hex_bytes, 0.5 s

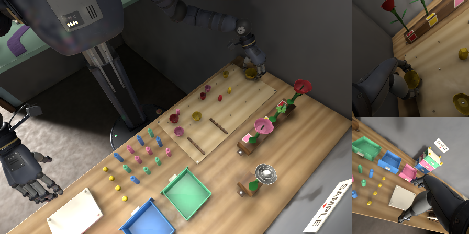R -418 528 138, 0 100 0, 54 0 -84, 96, tips 15 -12 123, 21 106 124, 4 106 125, -13 107 122, -28 104 102. L 302 716 665, 0 100 0, -70 0 72, 52, tips 15 -13 124, 24 -81 125, 6 -80 125, -10 -40 66, -21 -39 59. Base. Camera 742, -8 85 52, 100 10 0

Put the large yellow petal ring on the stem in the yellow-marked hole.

800800800800800800000800800800800800800800800800800800800800800800800800800800800800A3D8017F48017FB81F8037FF80A804800800800800800800800800800
